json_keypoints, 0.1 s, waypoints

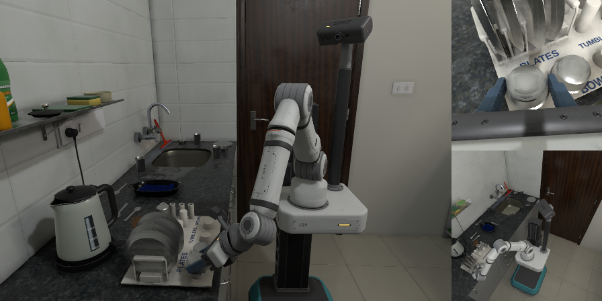R 468 -408 902, -29 -71 -64, -92 38 0, 62. Base. Camera 1129 -304 1419, -96 -3 -29, -3 100 -2
{"arm": {"points": [503.5, -322.5, 978.7, 506.1, -423.6, 902.2, 430.4, -392.4, 902.2]}, "base": [0.0, 0.0, 0.000]}

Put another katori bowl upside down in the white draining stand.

{"arm": {"points": [503.0, -323.3, 957.9, 503.9, -423.7, 881.5, 431.7, -394.1, 881.5]}, "base": [-0.1, 0.0, 0.000]}
